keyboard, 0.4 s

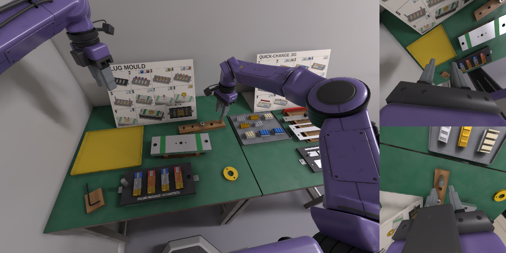R 151 493 538, -1 100 -1, 52 0 -85, 30. L -270 274 432, 0 100 1, 86 0 -51, 38. Base. Camera 595, 0 74 67, 100 0 0

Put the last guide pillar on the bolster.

R> d1 f1 w1
